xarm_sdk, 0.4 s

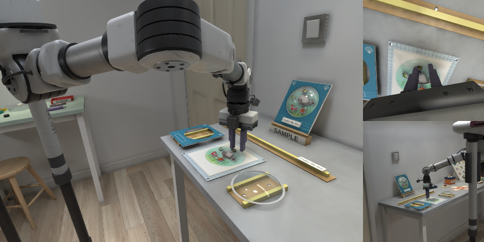R 741 122 30, 0 0 -100, 75 -66 0, 25. Base. Camera 564 -495 357, 0 94 -34, 100 -3 -8
arm.set_servo_cartesian([740.9, 122.1, 29.5, 179.9, 0.1, 48.4])
arm.set_gripper_position(190)
base.move(0.0, 0.0, 0.0)

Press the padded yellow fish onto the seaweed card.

arm.set_servo_cartesian([743.8, 117.6, 20.6, 180.0, 0.1, 48.5])
base.move(-0.1, 0.0, 0.0)
